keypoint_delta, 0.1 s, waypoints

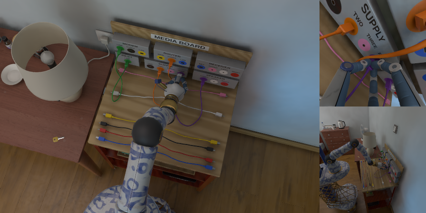R 87 1403 631, 25 46 85, 90 -43 -3, 5, tips 0 -13 146, 4 2 142, -11 9 146. Base. Camera 2248, 0 94 33, 100 0 0

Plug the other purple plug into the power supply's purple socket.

R502500508504498500496502500t500512494i494496496m516489490 B500500500
